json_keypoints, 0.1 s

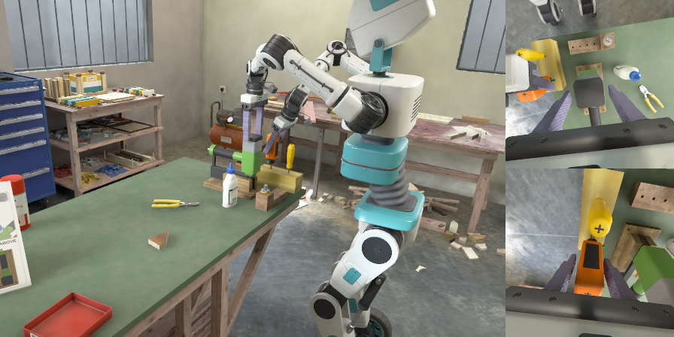R 489 -78 907, 42 -2 -91, 4 100 0, 58. L 501 71 998, 0 0 -100, 5 100 0, 80. Base. Camera -213 1430 1429, 43 -83 -35, -88 -48 5
{"right": {"points": [439.2, -75.5, 1016.5, 487.8, -117.1, 907.7, 491.0, -39.1, 907.3]}, "left": {"points": [500.4, 70.6, 1117.8, 503.1, 120.6, 997.8, 498.1, 20.7, 997.8]}, "base": [0.0, 0.0, 0.000]}

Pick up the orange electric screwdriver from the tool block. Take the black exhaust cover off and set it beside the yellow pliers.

{"right": {"points": [438.4, -75.9, 1016.5, 487.5, -102.8, 907.6, 489.5, -54.0, 907.4]}, "left": {"points": [500.5, 70.7, 1117.7, 502.1, 104.1, 997.7, 498.8, 37.2, 997.7]}}
